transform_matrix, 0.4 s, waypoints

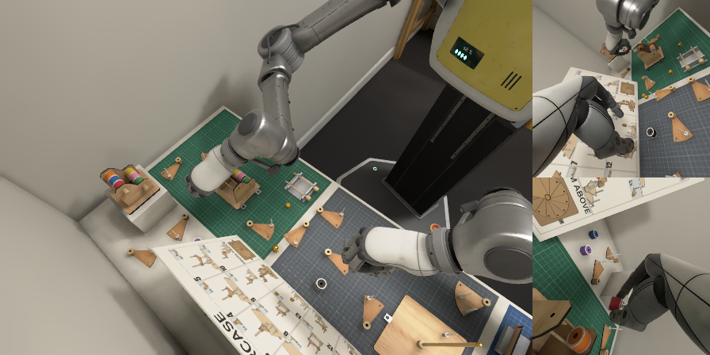R 741 -211 107, 21 -56 -80, 95 29 4, 9, tips 15 32 134, 17 67 136, 7 47 74, -11 45 66. L 569 159 173, 24 3 -97, -59 80 -12, 24, tips 14 -23 134, 16 -79 135, 7 -47 80, -11 -44 72. Base. Camera 773 181 737, -24 -43 -87, -84 55 -4
right matrix: -0.212 0.955 0.208 0.741 0.777 0.294 -0.557 -0.211 -0.593 0.043 -0.804 0.107; gripper: 0.009; thumb: 0.015 0.032 0.134; index: 0.017 0.067 0.136; middle: 0.007 0.047 0.074; ring: -0.011 0.045 0.066
left matrix: -0.773 -0.588 0.237 0.569 -0.599 0.800 0.034 0.159 -0.210 -0.116 -0.971 0.173; gripper: 0.024; thumb: 0.014 -0.023 0.134; index: 0.016 -0.079 0.135; middle: 0.007 -0.047 0.080; ring: -0.011 -0.044 0.072
base: 0.000 0.000 0.000

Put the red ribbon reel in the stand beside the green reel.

right matrix: -0.283 0.949 0.137 0.709 0.950 0.297 -0.096 -0.203 -0.131 0.103 -0.986 0.127; gripper: 0.000; thumb: 0.015 0.037 0.133; index: 0.017 0.062 0.135
left matrix: -0.773 -0.588 0.238 0.569 -0.599 0.800 0.035 0.159 -0.211 -0.115 -0.971 0.173; index: 0.016 -0.078 0.135; middle: 0.006 -0.047 0.080
